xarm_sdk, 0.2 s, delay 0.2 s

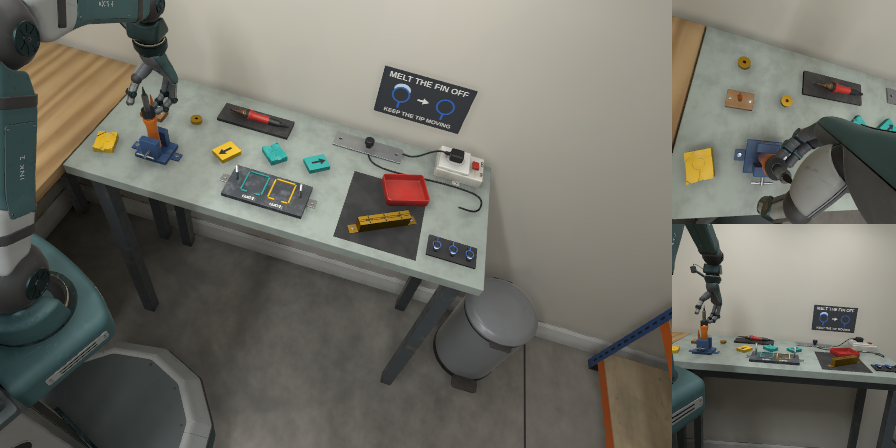R 492 231 155, -59 14 -80, 78 -18 -60, 49, tips 15 16 124, 24 80 126, 6 81 126. Base. Camera 23 -530 860, 55 27 -79, 59 -79 14
arm.set_servo_cartesian([491.5, 230.6, 155.3, -142.9, 0.0, 76.6])
arm.set_gripper_position(437)
arm.move_thumb(15.4, 16.0, 124.1)
arm.move_index(24.0, 80.0, 125.6)
arm.move_middle(5.9, 80.7, 125.7)
base.move(0.0, 0.0, 0.0)

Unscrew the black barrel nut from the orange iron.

arm.set_servo_cartesian([490.6, 226.1, 154.6, -143.2, -0.1, 131.0])
arm.set_gripper_position(291)
arm.move_thumb(15.6, 15.7, 124.1)
arm.move_index(23.1, 71.1, 124.7)
arm.move_middle(7.4, 71.0, 123.7)
base.move(0.0, 0.0, 0.1)
